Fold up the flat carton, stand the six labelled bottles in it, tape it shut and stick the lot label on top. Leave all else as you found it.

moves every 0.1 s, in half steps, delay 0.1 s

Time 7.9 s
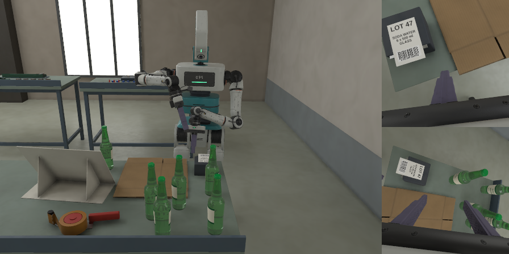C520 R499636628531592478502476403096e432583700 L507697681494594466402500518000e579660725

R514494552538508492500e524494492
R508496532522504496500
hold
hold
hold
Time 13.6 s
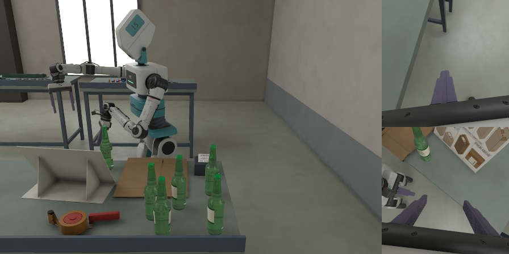C520 R307634690519593470415500447096e321583780 L347698710469594486459500591000e424660677

B501500502
B497500509
B494500519
B491500529
R501500498 L501500498 B489499538
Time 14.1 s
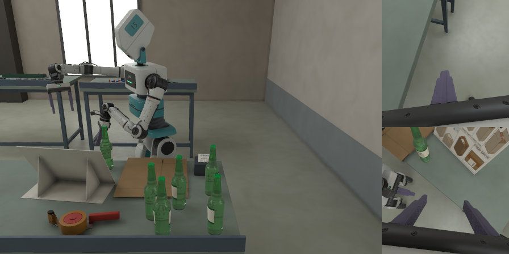C520 R309634686520593470417500445096e319583777 L348697707469594485456500590000e426660676

B487499545
R501500498500498500500 B484499553
B482499560
L503500500 B480499566
B479499570
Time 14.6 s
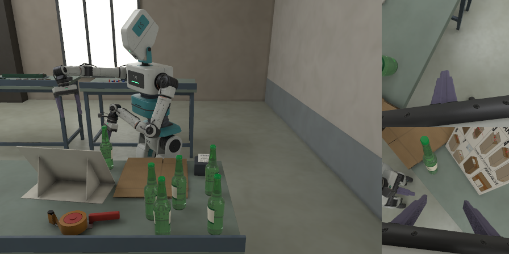C520 R334634667526593475431500428096e326583755 L367697696473594479439500579000e453660683

R502500499 B478499574
B477498577
B476498579
B476498580
B476498580
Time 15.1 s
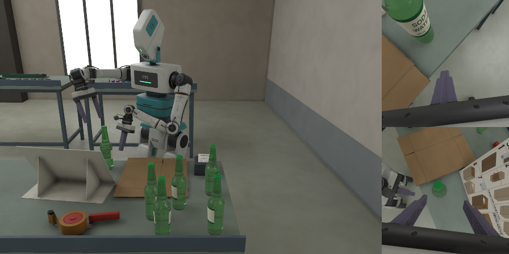C520 R374634649532593484455500411096e341583731 L398698687480594472418500558000e484660699

B476498578
B477499574
B479499570
B481499566
R498500500 B482499560
